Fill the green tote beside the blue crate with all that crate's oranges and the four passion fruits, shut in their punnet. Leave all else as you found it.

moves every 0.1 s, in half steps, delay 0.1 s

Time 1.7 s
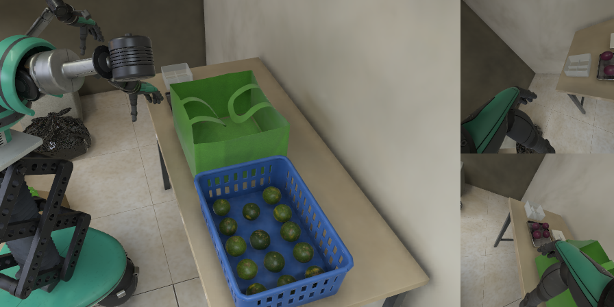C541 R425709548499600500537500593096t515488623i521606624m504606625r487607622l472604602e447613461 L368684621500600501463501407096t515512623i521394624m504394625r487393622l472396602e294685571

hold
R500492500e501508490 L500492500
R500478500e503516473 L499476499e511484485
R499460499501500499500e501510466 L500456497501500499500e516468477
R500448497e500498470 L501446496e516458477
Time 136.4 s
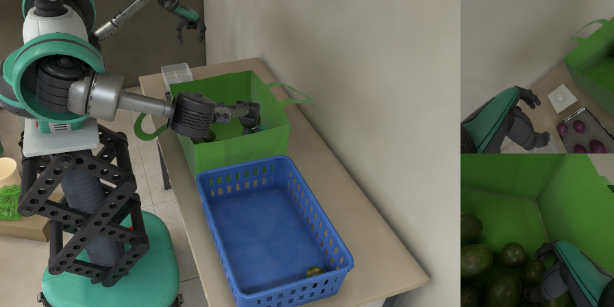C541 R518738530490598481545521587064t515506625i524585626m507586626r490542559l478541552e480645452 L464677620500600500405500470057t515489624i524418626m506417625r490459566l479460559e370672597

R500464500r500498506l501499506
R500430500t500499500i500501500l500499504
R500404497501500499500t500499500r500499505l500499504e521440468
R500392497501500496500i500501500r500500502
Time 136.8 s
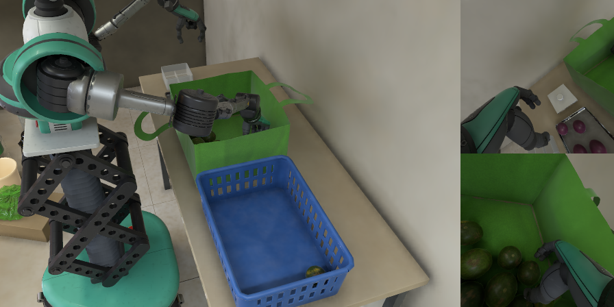C541 R518728530491598481545521587065t515506625i523586626m507587626r490540564l478539558e481641449 L464677620500600500405500470057t515489624i524418626m506417625r490459566l479460559e370672597

R500388494498500493500
R500390489498500493500r500500501
R502392477500498492500e507438454
R504396463500498489500e502438448
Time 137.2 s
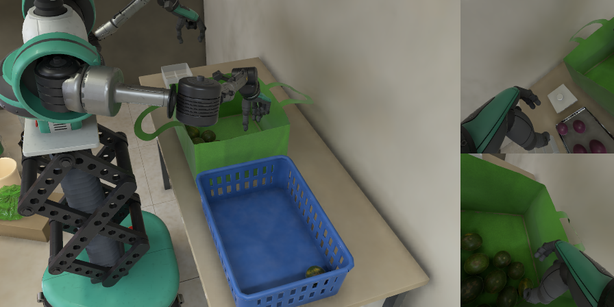C541 R518702528498598482546517587066t515506625i523587626m507587626r490540566l478539559e485624438 L464677620500600500405500470057t515489624i524418626m506417625r490459566l479460559e370672597

R509410443500498489500e494448432
R514426423500500489500
R519450406500500489500
R521470394498498487500
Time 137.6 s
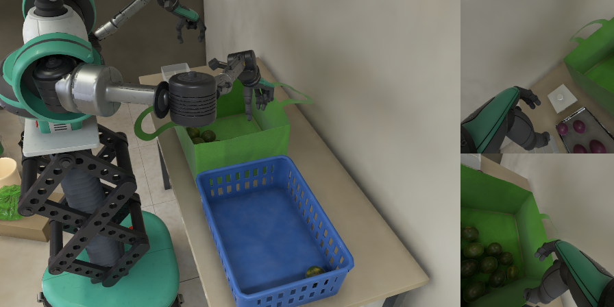C541 R521686512507598482547513587066t515506625i523587626m507587626r490540566l478539559e482615421 L464677620500600500405500470057t515489624i524418626m506417625r490459566l479460559e370672597

R522486390498498487500e463492410
R524494391498498487500e460498417
R522502393498498487500e454502420
R524508391498500487500e449508423
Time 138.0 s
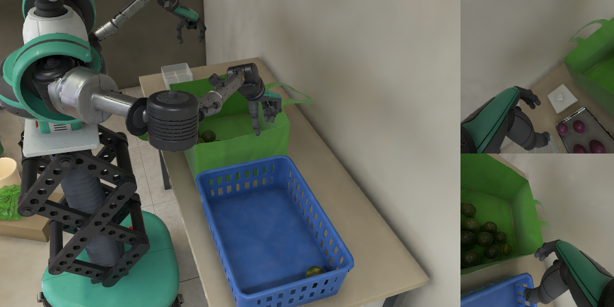C541 R526684492516597481547509588066t515506625i523587626m507587626r490540566l478539559e476614406 L464677620500600500405500470057t515489624i524418626m506417625r490459566l479460559e370672597

R525510393499500486500e444510427
R524516391499498486500e445512439
R525518393500498489500
R527520394500500489500
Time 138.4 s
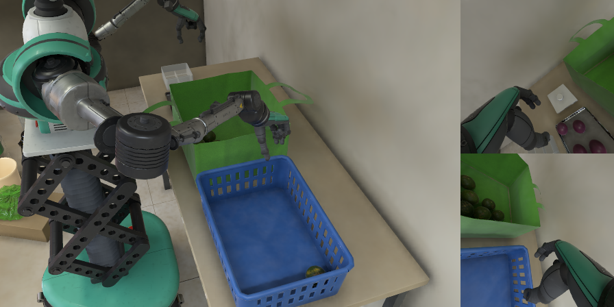C541 R532687466527594482547504588066t515506625i523587626m507587626r490540566l478539559e461617388 L464677620500600500405500470057t515489624i524418626m506417625r490459566l479460559e370671597

R527526394500500489500
R528526395498498490500
R528528395500498492500
R529530397500500492500
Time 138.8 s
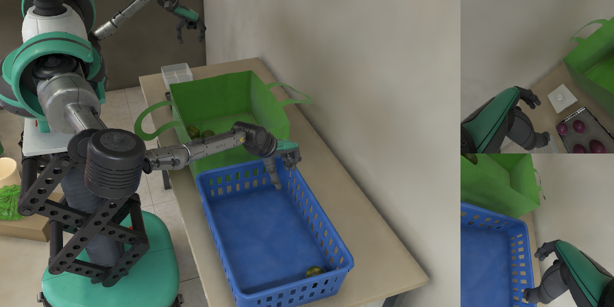C541 R538693444534592482546501589066t515506625i523587626m507587626r490540566l478539559e451619381 L464677620500600500405500470057t515489624i524418626m506417625r490459566l479460559e370672597

R532534399
R535538402
R538542405
R541548410
